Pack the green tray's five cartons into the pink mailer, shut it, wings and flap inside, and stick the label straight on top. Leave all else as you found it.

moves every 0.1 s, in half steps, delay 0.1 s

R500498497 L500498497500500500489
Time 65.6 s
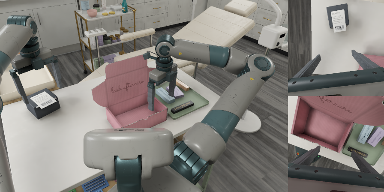C537 R520657443500600500569500573128e601603422 L402633424500600500569500573128e404581340

L488502493504514499500
L465506486510536499482
L443510480517556498500
L427512475521570499488e409502438
L424514475523578498500e406510435
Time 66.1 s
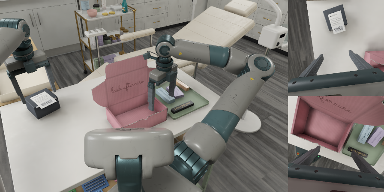C537 R520657443500600500569500573128e601603422 L395635422502600507585495553093e394580333

L424514475523580498488e409520435
L424514475523580498500
L423514473523580498488
L423514473524580497500
L423514473524580497488e428554455
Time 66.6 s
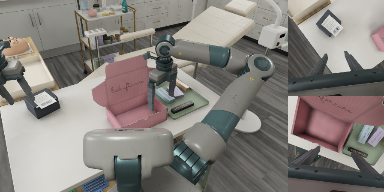C537 R520657443500600500569500573128e601604422 L379638417511598519599490499069e376586320

L425514472526580498500
L426512471524580499487
L426514471524580499500
L425514469523580498490
L426514471523578498500e478554509
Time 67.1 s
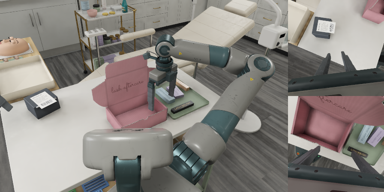C537 R520657443500600500569500573128e601604422 L364641412525593525583493444034e364598314

L430514469521576499500e492546521
L447510476518558499500
L469506482511536500500
hold
hold
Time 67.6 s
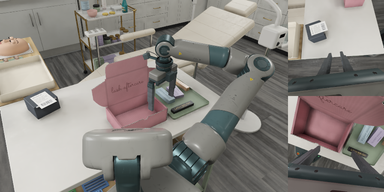C537 R520657443500600500569500573128e601604422 L354643408535590524557500418034e363604315

hold
hold
B499499500
B496494499
B490486499
B483476498
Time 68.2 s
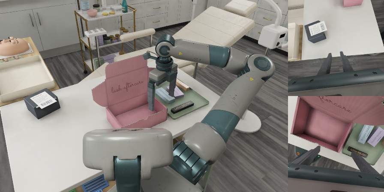C537 R521657443500600500569500573128e604604422 L355643408535590524557500418034e366604316

B477466497
B472458496
B467452495
B464449495
B463446495
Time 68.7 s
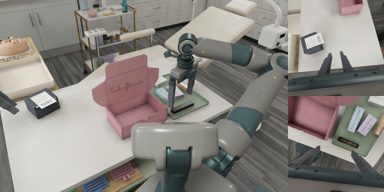C537 R549657448500600500570500572128e633604426 L383643416535591524555500417034e393604324

B463446495
B464447495
B466451495
B469455496
B474462496
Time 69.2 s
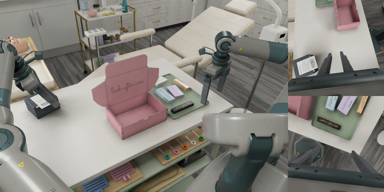C537 R585657455500600500571500570128e668603431 L418643425535591523554500416034e426604333

B480470497
B486480498
B493490499
hold
hold
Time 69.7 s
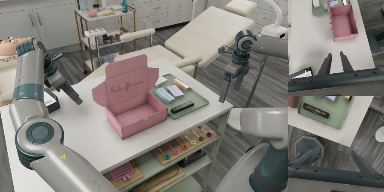C537 R600657457500600500572500570128e680603432 L433643429535591523553500415034e438604336

hold
hold
hold
L503498497
hold
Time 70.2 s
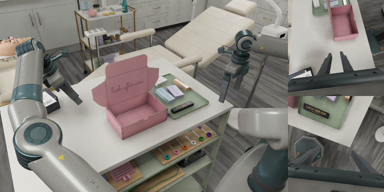C537 R600657457500600500572500570128e680604432 L433643429536591523553500415034e438604336

hold
hold
hold
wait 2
R501498499
R503498500501502501500
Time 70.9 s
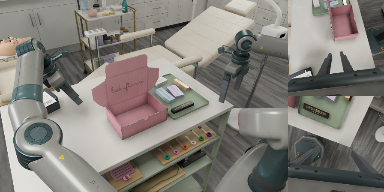C537 R600657457500600500572500570128e680604432 L433643429536591523553500415034e438604336

R503500503500502503500
R504500504500504503500e503506500
R504502507500504506500e506508497
R505500509500504506500
R507502510501504507500
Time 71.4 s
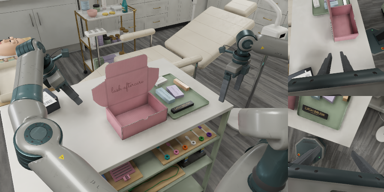C537 R600658458497600499573502568128e681606432 L433643429536591523553500415034e438604336

R507502513501504507500e510522499
R507504516500506508500e510522499
R505506517500506508500e510522499
R506506519500506508500
R506508519500506508500
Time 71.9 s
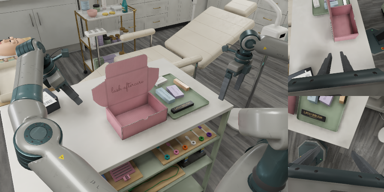C537 R601659462491600499575507565128e684611431 L433643429536591523553500415034e438604336

R505510520500506511500
R502510523500506511500e508542506
R501512524500506511500e505546509
R496512525500506511500e502546511
R494514525500504511500e498550516
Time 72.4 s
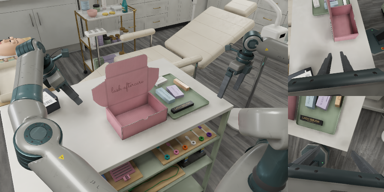C537 R602661467483599499577514562128e686619432 L433643429536591523553500415034e438604336

R489514527500504511500e495550518
R485514528500502511500e492550521
R483514529500502511500e486546524
R478512529500502511500e485546525
R475512529501502510500e482546528
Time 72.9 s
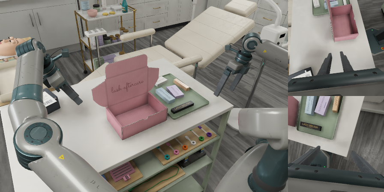C537 R599664473475597498577521560128e685627435 L433643429536591523553500415034e438604336

R472512529500502508500e475542532
R469510526500500508500e473538533
R465510524498500507500
R463510521497502506500
R461510517496502501500e460528540
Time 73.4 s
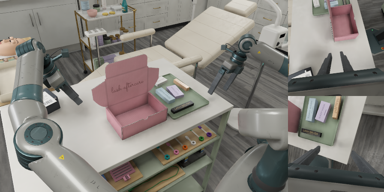C537 R592667479470595497576526560128e680635440 L433643429536591523553500415034e438604336

R460508513494504500500e458520540 Le503498503
R460506510493504498500e452514539
R459504509493506496500e451506541 Le504500504
R456502508492504494500e446500542 Le505500506
R459498506492506491500e446492539 Le505502506
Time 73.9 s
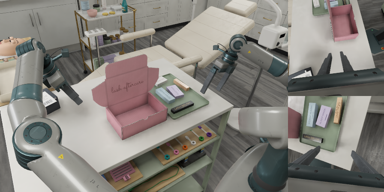C537 R584669482471596493578528556128e672638447 L433643429536591523553500415034e437603335

R462494506493506490500e446488536
R465488503496506490500e449482534 Le507502507
R469486505498506489500e451476532 Le504510510
R472482505499506487500e452474528
R473480506500506486500e451466527
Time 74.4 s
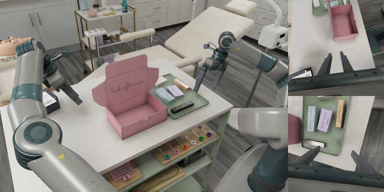C537 R577668483478597491582523552128e662634454 L433643429536591523553500415034e437604336

R477478508500506486500e455464523
R481474506502508487500e460462518
R486472508503508489500e463462516
R490472507505508487500e466460513
R491470508505508487500e469460510
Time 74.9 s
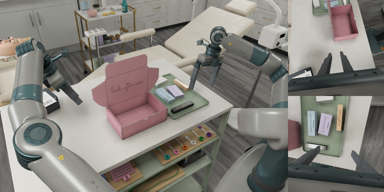C537 R573663485487599492587515548128e655627457 L433643429536591523553500415034e438604336

R494470508505510487500e470462509
R496470507506508489500e473462506
R498472507506508489500e474462505
R500472506505508490500e480466502
R503474506505508490500e480468502
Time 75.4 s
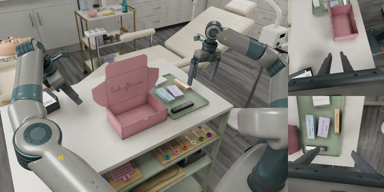C537 R572658487494600496590507543128e650619458 L433643429536591523553500415034e437604336

R501476504504508493500e480470502
R503478503504506493500e484474501
R503480503503506494500e489480500
R504484502503504494500e487482501
R503488500e490486501
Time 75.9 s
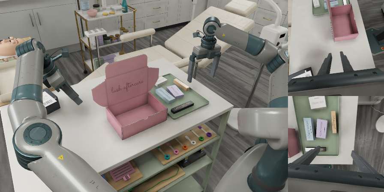C537 R573654489499600499592501539128e648614458 L433643429536591523553500415034e437604336

R501490499503502497500
hold
hold
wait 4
R500494494
hold
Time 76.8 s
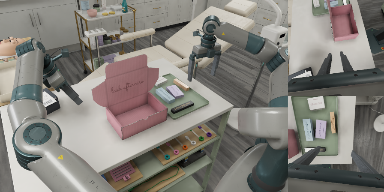C537 R573653489500600500593500538128e648613458 L433643429536591523553500415034e437604336

hold
hold
hold
R469508507500500500484
R434518520500500500461
R397528533
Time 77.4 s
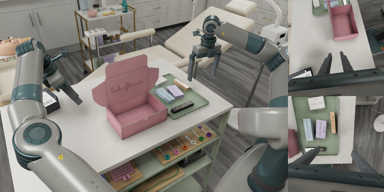C537 R571653489500600500593500538110e644612459 L433643429536591523553500415034e437604336

R373536542500500500474e382480531
R365544547
R371552544
R406562531
R447568517
